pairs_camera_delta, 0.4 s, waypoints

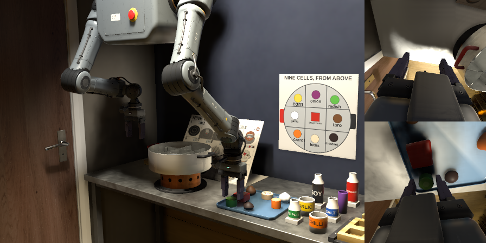R 187 270 1507, 3 99 14, 78 7 -62, 54. L -219 64 1911, 3 99 15, 74 8 -66, 80. Base. Camera 540, -3 -99 -15

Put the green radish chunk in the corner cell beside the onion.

R: position x=+0 y=+8 z=+1 grip=-19 | L: position x=+0 y=+0 z=+0
